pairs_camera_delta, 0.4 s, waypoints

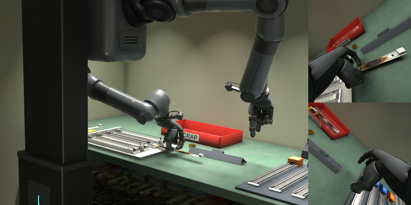R 349 95 1539, -3 99 15, 52 -12 85, 46, tips 17 4 122, 27 89 124, 6 44 75, -13 40 66. L 73 179 1684, -3 99 14, -50 11 -86, 4, tips 17 -33 107, 25 -60 109, 6 -45 65, -13 -42 58. Base. Camera 1331, 2 -99 -16

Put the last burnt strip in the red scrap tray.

R: position x=+0 y=+0 z=+0 grip=-1 thumb thumb_x=+0 thumb_y=+0 thumb_z=+1 index index_x=+0 index_y=-1 index_z=+0 middle middle_x=+0 middle_y=+0 middle_z=+0 ring ring_x=+0 ring_y=+0 ring_z=-1 | L: position x=+43 y=+3 z=-37 rotation rx=+0.1 ry=+0.0 rz=+0.0 grip=-4 thumb thumb_x=+1 thumb_y=-3 thumb_z=-1 index index_x=+0 index_y=+3 index_z=-2 middle middle_x=+0 middle_y=+0 middle_z=+0 ring ring_x=+0 ring_y=+1 ring_z=+1 | base forward=+0 left=+0 turn_left=+0.0
